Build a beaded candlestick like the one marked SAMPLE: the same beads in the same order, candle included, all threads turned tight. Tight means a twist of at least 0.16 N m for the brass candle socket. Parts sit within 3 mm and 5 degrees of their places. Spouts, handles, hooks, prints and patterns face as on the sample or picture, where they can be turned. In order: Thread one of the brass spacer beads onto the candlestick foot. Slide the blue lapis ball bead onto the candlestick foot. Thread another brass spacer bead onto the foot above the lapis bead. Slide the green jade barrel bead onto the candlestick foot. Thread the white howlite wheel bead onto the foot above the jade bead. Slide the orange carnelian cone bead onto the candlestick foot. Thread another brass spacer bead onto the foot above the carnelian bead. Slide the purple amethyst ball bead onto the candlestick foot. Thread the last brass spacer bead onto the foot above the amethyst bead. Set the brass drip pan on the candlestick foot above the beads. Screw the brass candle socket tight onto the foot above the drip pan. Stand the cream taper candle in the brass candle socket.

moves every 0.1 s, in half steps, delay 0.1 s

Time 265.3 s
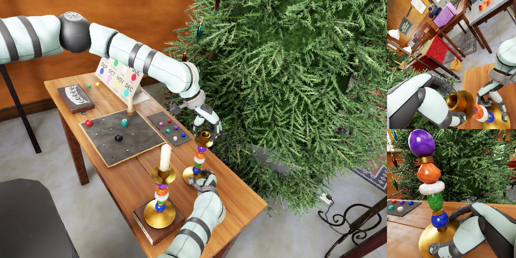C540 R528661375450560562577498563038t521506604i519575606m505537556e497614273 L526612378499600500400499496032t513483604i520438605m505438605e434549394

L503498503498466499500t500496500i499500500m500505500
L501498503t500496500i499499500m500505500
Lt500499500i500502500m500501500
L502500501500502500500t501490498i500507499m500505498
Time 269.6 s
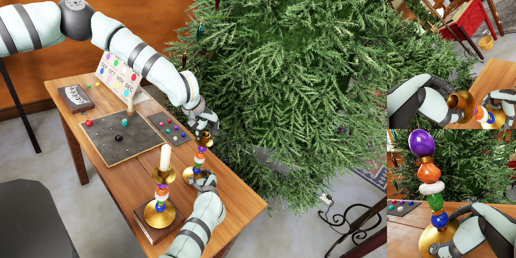C540 R528661375450560562577498563038t521505604i519575606m505537556e498614273 L526612378499600500406499465023t513478604i520442606m505443605e436545392

L502498501500580500500t500485495i499511497m500507497
L502498501498568499500t500495499i500504499m500502499
L501500498498548499500t500501500i500499500m500499500
L501500498500510500500t500501500i500499500m500498500
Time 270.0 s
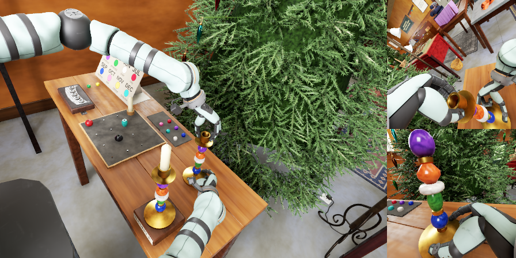C540 R529661375450560563577498563038t521505604i519574606m505537556e498614273 L527612379499600500402500518024t514479604i521441606m505443605e434554394

L500500500500472500500t500502500i500498500m500498500
L500498500500442500500t500502500i500498500m500498500
L500498500500424500500t500505500i500495500m500495500
L500500500500418500500t500504500i500497500m500495500e528446469
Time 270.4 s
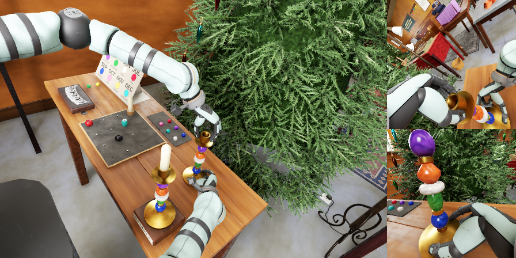C540 R528661375450560562577498563038t521505604i519575606m505537556e498614273 L526612378499600499400499492030t513481604i521438606m505440605e435546393

L500498500500420500500t499496500i499506499m500503500
L501498503500432500500
L501500503500448500500i500507500
L501498503502470501500t500498500i500500499m500505500
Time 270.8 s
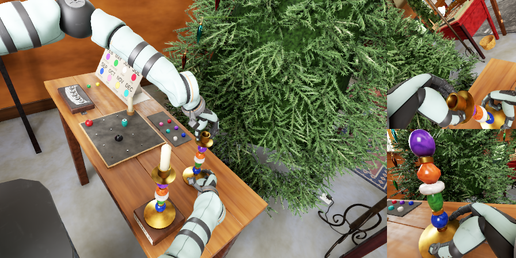C540 R528661375450560562577498563038t521506604i519575606m505537556e497614273 L526612378500600499419500442027t512480605i520441605m505441605e442540386

Lt501495499i499502499m500502499
L499500502t502485496i498508498m500505498
L499500502500504500500t503476492i498513497m500509496
L501500503500520500500t502482494i499511497m500507497
